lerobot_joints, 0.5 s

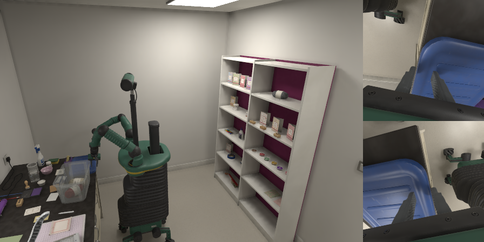R joints 83 71 71 105 -56 57 -87, 452 -358 40, 12 33 -94, -99 -4 -14, 38. L joints -14 46 31 105 -34 19 -24, 442 -156 41, 14 -32 -94, 99 5 13, 38. Torso joints 711. Base. Camera 167 1902 1210, -27 -90 -35, -96 29 1
{"right_j1.pos": 82.5, "right_j2.pos": 71.5, "right_j3.pos": 70.6, "right_j4.pos": 104.6, "right_j5.pos": -55.8, "right_j6.pos": 56.7, "right_j7.pos": -87.3, "right_grip.pos": 34, "left_j1.pos": -14.0, "left_j2.pos": 45.5, "left_j3.pos": 30.9, "left_j4.pos": 104.6, "left_j5.pos": -34.1, "left_j6.pos": 19.1, "left_j7.pos": -24.4, "left_grip.pos": 35, "t1.pos": 711.3, "forward.pos": 0.0, "left.pos": 0.0, "turn_left.pos": 0.0}

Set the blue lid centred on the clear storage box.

{"right_j1.pos": 82.0, "right_j2.pos": 72.9, "right_j3.pos": 69.9, "right_j4.pos": 104.1, "right_j5.pos": -57.1, "right_j6.pos": 56.3, "right_j7.pos": -86.9, "right_grip.pos": 34, "left_j1.pos": -14.8, "left_j2.pos": 46.9, "left_j3.pos": 29.8, "left_j4.pos": 103.9, "left_j5.pos": -34.6, "left_j6.pos": 18.3, "left_j7.pos": -24.3, "left_grip.pos": 35, "t1.pos": 710.0, "forward.pos": 0.0, "left.pos": 0.1, "turn_left.pos": 0.0}
